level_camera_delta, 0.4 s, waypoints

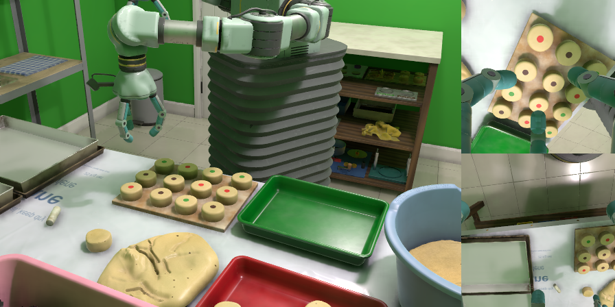R -250 315 1410, 0 100 0, 51 0 -86, 142, tips 0 -82 147, 71 41 147, -71 41 147. L -208 459 1020, 0 100 0, -58 0 81, 57, tips 0 42 146, 29 -17 146, -29 -17 146. Base. Camera 649, 1 45 89, 100 -2 0

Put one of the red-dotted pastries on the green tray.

R500500500500500500500 L467617507500494500503t500496501i504497501m495497501 B500500500
